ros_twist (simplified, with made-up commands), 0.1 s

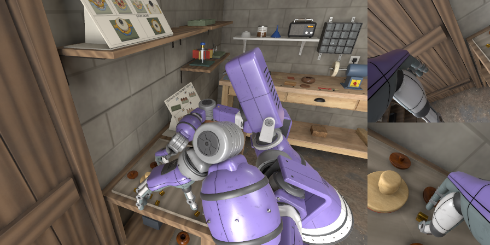R 554 -98 881, 0 0 -100, 91 -42 0, 14, tips 15 26 124, 15 67 125, 6 43 74, -10 40 66. L 370 350 1202, 0 0 -100, -100 0 0, 96, tips 15 12 123, 21 -106 124, 4 -106 125, -13 -107 122. Base. Camera 258 654 1592, 20 -85 -49, -98 -22 -2

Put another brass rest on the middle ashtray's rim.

right_twist: {linear: {x: 0.003, y: 0.001, z: -0.044}, angular: {x: 0.00, y: 0.00, z: 0.00}}
right_gripper: {position: 0.009}
right_thumb: {thumb_x: 0.000, thumb_y: 0.010, thumb_z: -0.010}
right_index: {index_x: 0.000, index_y: -0.010, index_z: -0.010}
right_middle: {middle_x: 0.000, middle_y: 0.000, middle_z: 0.000}
right_ring: {ring_x: 0.000, ring_y: 0.000, ring_z: 0.000}
left_twist: {linear: {x: 0.000, y: 0.000, z: 0.000}, angular: {x: 0.00, y: 0.00, z: 0.00}}
left_gripper: {position: 0.096}
left_thumb: {thumb_x: 0.000, thumb_y: 0.000, thumb_z: 0.000}
left_index: {index_x: 0.000, index_y: 0.000, index_z: 0.000}
left_middle: {middle_x: 0.000, middle_y: 0.000, middle_z: 0.000}
left_ring: {ring_x: 0.000, ring_y: 0.000, ring_z: 0.000}
cmd_vel: {linear: {x: 0.000, y: 0.000}, angular: {z: 0.00}}
